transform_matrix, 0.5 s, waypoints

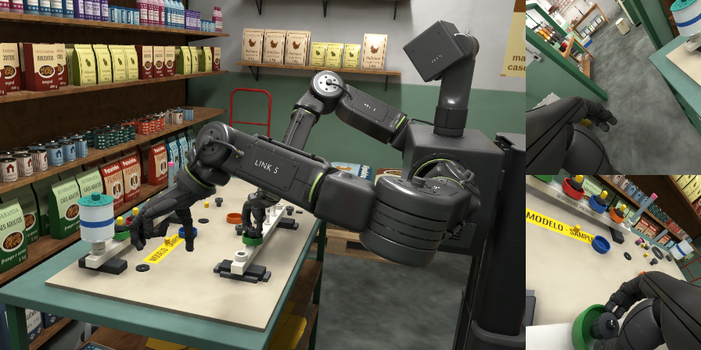R 502 -69 104, -1 0 -100, 75 -66 -1, 32, tips 10 15 105, 20 60 105, 4 60 105, -9 36 47, -18 35 43. L 528 410 265, 0 0 -100, -98 -21 0, 69, tips 13 2 105, 20 -80 105, 5 -80 105, -8 -33 55, -18 -33 50. Base. Camera 207 1061 598, 23 -93 -28, -97 -25 5
right matrix: 0.663 0.748 -0.014 0.502 0.748 -0.663 -0.003 -0.069 -0.011 -0.009 -1.000 0.104; gripper: 0.032; thumb: 0.010 0.015 0.105; index: 0.020 0.060 0.105; middle: 0.004 0.060 0.105; ring: -0.009 0.036 0.047; little: -0.018 0.035 0.043
left matrix: 0.206 -0.979 0.004 0.528 -0.979 -0.206 -0.005 0.410 0.005 -0.002 -1.000 0.265; gripper: 0.069; thumb: 0.013 0.002 0.105; index: 0.020 -0.080 0.105; middle: 0.005 -0.080 0.105; ring: -0.008 -0.033 0.055; little: -0.018 -0.033 0.050
base: 0.000 0.000 0.000

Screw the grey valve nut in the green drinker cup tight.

right matrix: -0.497 0.868 -0.011 0.502 0.868 0.497 -0.003 -0.066 0.003 -0.011 -1.000 0.104; gripper: 0.035; thumb: 0.013 0.014 0.104; index: 0.020 0.062 0.105; middle: 0.004 0.063 0.105; ring: -0.008 0.034 0.056; little: -0.018 0.033 0.049
left matrix: 0.206 -0.978 0.003 0.529 -0.978 -0.206 -0.002 0.409 0.003 -0.002 -1.000 0.265; thumb: 0.013 0.001 0.105; ring: -0.008 -0.034 0.055
